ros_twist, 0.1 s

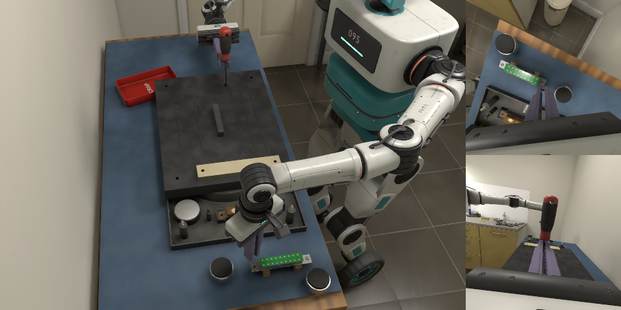R 447 -183 225, 27 96 -6, 96 -27 0, 5. L 622 341 89, 0 0 -100, 95 31 0, 8. Base. Camera 901 807 1020, -30 -61 -74, -90 43 1

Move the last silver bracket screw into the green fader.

right_twist: {linear: {x: 0.000, y: 0.000, z: 0.000}, angular: {x: 0.00, y: 0.00, z: 0.00}}
right_gripper: {position: 0.000}
left_twist: {linear: {x: 0.001, y: 0.025, z: -0.035}, angular: {x: 0.00, y: -0.01, z: 1.93}}
left_gripper: {position: 0.008}
cmd_vel: {linear: {x: 0.000, y: 0.000}, angular: {z: 0.00}}
